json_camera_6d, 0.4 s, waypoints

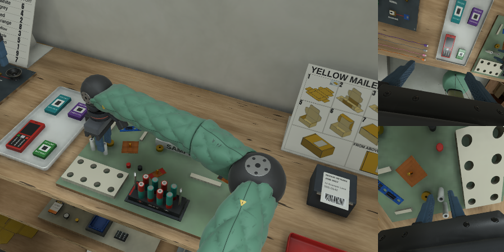R -264 55 1119, -7 72 69, -35 63 -69, 30. L -555 -191 980, -7 72 69, 94 27 -19, 110. Camera 1689, 7 -72 -69
{"right": {"position": [-0.264, 0.055, 1.119], "rotation": [0.933, 0.293, -0.211, -0.354, 0.626, -0.695], "gripper": 0.030}, "left": {"position": [-0.555, -0.191, 0.980], "rotation": [0.326, -0.634, 0.701, 0.943, 0.274, -0.191], "gripper": 0.110}}

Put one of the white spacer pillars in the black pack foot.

{"right": {"position": [-0.264, 0.055, 1.120], "rotation": [0.933, 0.294, -0.210, -0.354, 0.627, -0.694], "gripper": 0.000}, "left": {"position": [-0.555, -0.191, 0.981], "rotation": [0.326, -0.634, 0.701, 0.943, 0.273, -0.192], "gripper": 0.110}}
